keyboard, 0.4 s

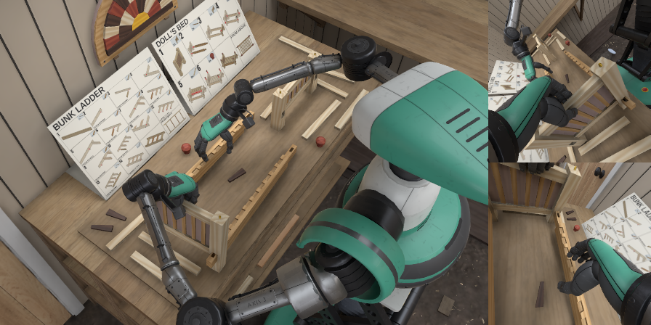R -88 1176 862, 6 99 -14, -95 2 -31, 58, tips 15 10 124, 21 84 126, 4 84 126, -12 84 121, -28 86 109. L -158 1096 631, -2 100 -3, -67 -4 -74, 11, tips 17 -34 123, 21 -62 126, 3 -59 126, -12 -56 121, -27 -55 109. Base. Camera 1320, 0 82 58, 100 0 0

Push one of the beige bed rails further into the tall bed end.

R> a18 r2 w20 k11 e22 j2 x1 L> x11
